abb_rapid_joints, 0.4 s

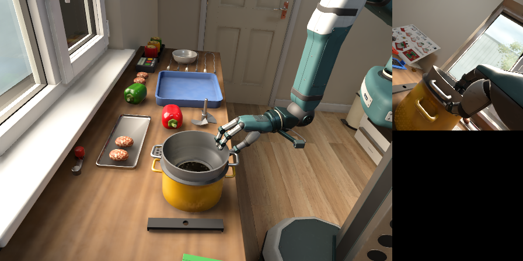R joints -41 55 125 -79 1, 474 377 139, 50 44 -75, 57 48 67, 26, tips 15 25 124, 21 66 125, 4 67 125. Torso joints 767. Base. Camera 342 959 583, 30 -78 -56, -91 -40 7
MoveAbsJ [-40.6,55.2,124.9,-78.8,0.9], vmax, fine, tool0;
g_MoveTo 26.4;
Set_thumb [15.3,25.0,124.4];
Set_index [20.9,66.2,125.4];
Set_middle [4.1,66.6,124.9];
Set_torso [766.9];
Set_base [0.0,0.0,0.0];

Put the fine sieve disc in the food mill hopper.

MoveAbsJ [-40.6,55.1,125.0,-78.9,0.8], vmax, fine, tool0;
g_MoveTo 23.9;
Set_thumb [15.3,27.2,124.1];
Set_index [20.9,65.7,125.6];
Set_middle [4.3,65.9,125.6];
